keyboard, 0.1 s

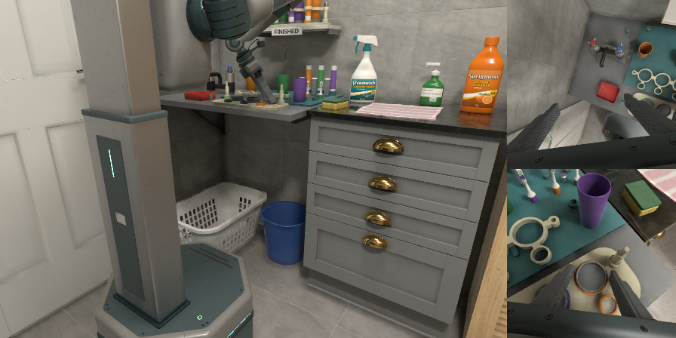R 63 190 1342, 51 85 12, 24 0 -97, 72. L -228 -241 1576, -21 95 24, 95 25 -16, 128. Base. Camera 1093, 0 35 94, 100 1 0

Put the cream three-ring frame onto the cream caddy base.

R> a1 r9 w1
